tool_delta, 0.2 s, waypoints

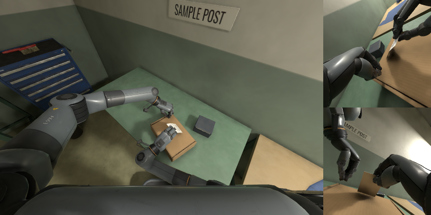R 58 588 291, 57 44 69, 47 -87 16, 0, tips 17 41 123, 24 54 124, 6 54 125, -13 49 121. L 44 622 411, 17 99 -3, -98 17 14, 0, tips 16 -41 123, 24 -52 124, 6 -51 125, -13 -51 121. Base. Head 0 52. Camera 750, 0 79 61, 100 0 0

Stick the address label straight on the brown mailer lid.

R500500500500500500501t501506498i500496498m500496498r500500500 L500500501t501497499i500503499m500501499r500500500 B500500500
